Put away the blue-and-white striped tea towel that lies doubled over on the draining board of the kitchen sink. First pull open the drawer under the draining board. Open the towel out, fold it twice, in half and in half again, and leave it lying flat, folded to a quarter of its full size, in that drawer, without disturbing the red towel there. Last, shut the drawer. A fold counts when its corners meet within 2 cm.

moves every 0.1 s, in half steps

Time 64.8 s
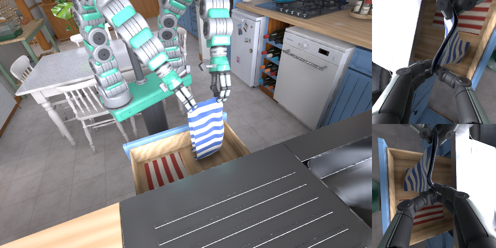C540 R491608400547585477531460414000t500495646i512505648m488506647e422517457 L519608409496589455449537578000t500506646i512493646m488492648e508528500

R517532444 L518532448
R515540445 L517538446498500499500
R515542445500500500500 L518542448
R517544446502500501500 L518546448
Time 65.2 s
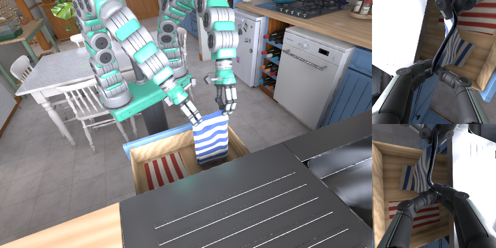C540 R495616389547585478532460414000t500495646i512505648m488506647e427523445 L522616398497589454450538578000t500506646i512493646m488492648e508536488

R516550448 L518550450
R514554449 L517554452
R512558451501498502500 L515556455500500500500
R511558456502498501500 L512556460
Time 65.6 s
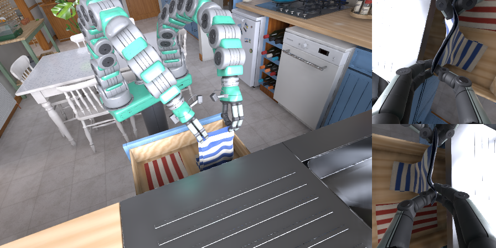C540 R499627379546586480533463413000t500495646i512505648m488506647e432532433 L526627388496589454450538578000t500506646i512493646m488492648e508547477

R510558460502498501500 L513560464502500501500
R509562465502498501500 L510558468502500501500
R507556469502498501500 L508558473504502501500
R506550474502500501500 L510546477
